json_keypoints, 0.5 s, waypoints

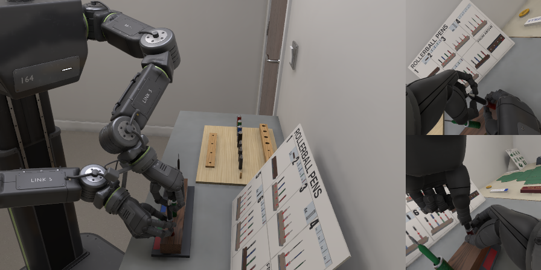R 581 -38 72, 49 69 -53, 82 -58 0, 7, tips 13 29 105, 19 48 106, 5 50 105, -9 36 47, -18 35 43. L 583 -35 118, 5 6 -100, -91 -41 -7, 1, tips 9 -28 91, 21 -45 92, 6 -38 58, -8 -35 52, -18 -34 48. Base. Camera 977 -480 616, -51 73 -46, 81 58 2
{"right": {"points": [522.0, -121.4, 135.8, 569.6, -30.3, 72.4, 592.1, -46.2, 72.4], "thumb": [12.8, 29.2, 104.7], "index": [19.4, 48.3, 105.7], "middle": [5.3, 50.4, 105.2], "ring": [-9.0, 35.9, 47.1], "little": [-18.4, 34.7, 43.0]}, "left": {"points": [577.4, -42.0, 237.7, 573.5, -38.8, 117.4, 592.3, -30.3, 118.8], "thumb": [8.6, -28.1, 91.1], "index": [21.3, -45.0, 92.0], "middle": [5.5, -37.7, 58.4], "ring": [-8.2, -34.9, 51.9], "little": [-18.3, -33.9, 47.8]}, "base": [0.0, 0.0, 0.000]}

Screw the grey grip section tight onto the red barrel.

{"right": {"points": [520.7, -122.5, 135.4, 571.2, -33.5, 71.9, 587.5, -45.1, 71.8], "thumb": [12.9, 44.7, 99.3], "index": [17.6, 37.7, 101.7], "middle": [4.4, 42.3, 101.3], "ring": [-9.2, 36.1, 47.0], "little": [-18.1, 34.7, 43.0]}, "left": {"points": [577.4, -41.7, 237.5, 570.4, -39.9, 116.9, 595.3, -28.7, 118.7], "thumb": [17.1, -24.4, 90.8], "index": [15.2, -51.6, 92.0], "middle": [5.5, -37.7, 57.7], "ring": [-8.3, -34.9, 51.0], "little": [-18.1, -33.9, 47.9]}, "base": [0.1, 0.0, 0.000]}
